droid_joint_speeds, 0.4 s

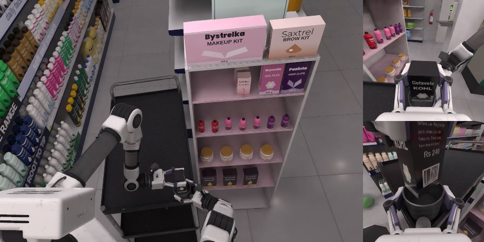R joints 68 -23 42 91 -69 27, 495 207 894, -17 97 -17, 98 18 0, 80. L joints 94 18 119 -54 93 -21, 504 197 1005, 77 -61 -19, -62 -79 0, 53. Torso joints 838. Camera 138 -306 2107, 41 50 -76, 69 -72 -10

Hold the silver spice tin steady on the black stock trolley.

[0.00, 0.00, 0.00, 0.00, 0.00, 0.00, 0.25, -0.17, -0.06, -0.17, 0.04, 0.05, 0.05, 0.57, 0.000]
